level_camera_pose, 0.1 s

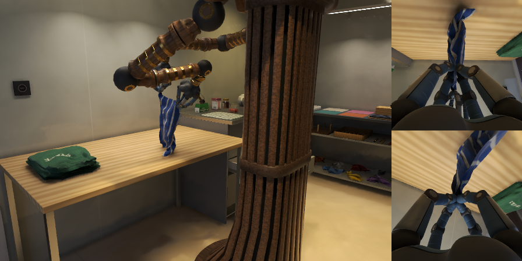R -228 135 1734, -22 95 21, -87 -9 -48, 1, tips 0 -13 174, 12 1 172, 0 8 171, -8 -2 171. L -92 210 1589, -48 74 47, -11 48 -87, 0, tips 0 7 181, 14 -5 181, 2 -11 182, -11 1 184. Base. Camera 1319, 0 22 98, 100 0 0
R443534684478595521413491452001t500500500i500500500m500500500r500500500 L477552647452574547489548413000t500500500i500500500m500500500r500500500 B500500500

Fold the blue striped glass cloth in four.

R444533685478595521418494443000t500521485i470499477m500474480r527502479 L479549648453576545490546412000t500464472i449505457m498553454r559499453
